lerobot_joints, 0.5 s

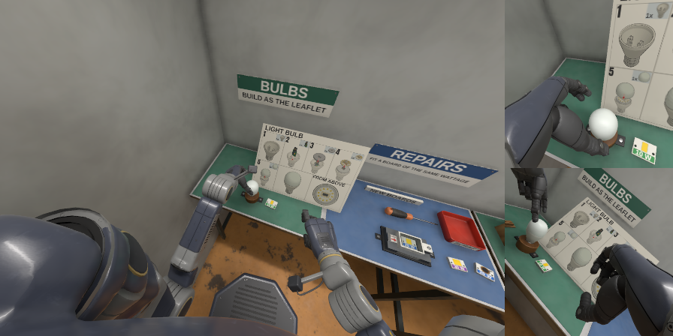R joints -41 -46 5 133 -37 -31 45, 332 -106 153, 45 13 -88, 85 25 47, 20, tips 16 22 106, 17 71 107, 6 44 74, -10 40 66, -22 39 59. L joints 51 1 -63 114 -7 -70 51, 478 123 135, 24 -40 -89, -87 -50 -1, 85, tips 16 4 125, 24 -96 126, 6 -96 126, -10 -41 60, -22 -40 55. Torso joints 650. Base. Camera 106 16 704, 61 14 -78, 22 -98 0
{"right_j1.pos": -41.4, "right_j2.pos": -45.5, "right_j3.pos": 5.1, "right_j4.pos": 133.5, "right_j5.pos": -36.7, "right_j6.pos": -30.9, "right_j7.pos": 45.2, "right_grip.pos": 21, "right_thumb_x.pos": 16.4, "right_thumb_y.pos": 22.5, "right_thumb_z.pos": 106.0, "right_index_x.pos": 17.0, "right_index_y.pos": 71.4, "right_index_z.pos": 107.4, "right_middle_x.pos": 6.4, "right_middle_y.pos": 43.8, "right_middle_z.pos": 74.3, "right_ring_x.pos": -9.6, "right_ring_y.pos": 39.9, "right_ring_z.pos": 66.0, "right_little_x.pos": -21.6, "right_little_y.pos": 39.2, "right_little_z.pos": 59.1, "left_j1.pos": 50.9, "left_j2.pos": 1.0, "left_j3.pos": -62.8, "left_j4.pos": 113.9, "left_j5.pos": -7.2, "left_j6.pos": -69.6, "left_j7.pos": 51.1, "left_grip.pos": 89, "left_thumb_x.pos": 15.5, "left_thumb_y.pos": 4.2, "left_thumb_z.pos": 124.9, "left_index_x.pos": 24.0, "left_index_y.pos": -96.2, "left_index_z.pos": 125.7, "left_middle_x.pos": 5.8, "left_middle_y.pos": -96.1, "left_middle_z.pos": 125.8, "left_ring_x.pos": -9.7, "left_ring_y.pos": -40.8, "left_ring_z.pos": 60.3, "left_little_x.pos": -21.9, "left_little_y.pos": -39.7, "left_little_z.pos": 55.1, "t1.pos": 650.1, "forward.pos": 0.0, "left.pos": 0.0, "turn_left.pos": 0.0}

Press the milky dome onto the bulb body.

{"right_j1.pos": -41.5, "right_j2.pos": -45.4, "right_j3.pos": 5.1, "right_j4.pos": 133.4, "right_j5.pos": -36.7, "right_j6.pos": -31.0, "right_j7.pos": 45.1, "right_grip.pos": 21, "right_thumb_x.pos": 16.5, "right_thumb_y.pos": 22.9, "right_thumb_z.pos": 105.8, "right_index_x.pos": 16.5, "right_index_y.pos": 71.2, "right_index_z.pos": 106.9, "right_middle_x.pos": 6.4, "right_middle_y.pos": 43.8, "right_middle_z.pos": 74.4, "right_ring_x.pos": -9.7, "right_ring_y.pos": 39.9, "right_ring_z.pos": 66.0, "right_little_x.pos": -21.4, "right_little_y.pos": 39.2, "right_little_z.pos": 58.7, "left_j1.pos": 55.2, "left_j2.pos": -20.5, "left_j3.pos": -46.9, "left_j4.pos": 131.1, "left_j5.pos": -0.4, "left_j6.pos": -67.7, "left_j7.pos": 11.6, "left_grip.pos": 92, "left_thumb_x.pos": 15.6, "left_thumb_y.pos": 5.6, "left_thumb_z.pos": 124.8, "left_index_x.pos": 24.0, "left_index_y.pos": -97.8, "left_index_z.pos": 125.5, "left_middle_x.pos": 6.0, "left_middle_y.pos": -98.2, "left_middle_z.pos": 125.0, "left_ring_x.pos": -9.7, "left_ring_y.pos": -40.8, "left_ring_z.pos": 64.4, "left_little_x.pos": -21.8, "left_little_y.pos": -39.9, "left_little_z.pos": 57.9, "t1.pos": 650.2, "forward.pos": -0.2, "left.pos": -0.2, "turn_left.pos": 0.0}
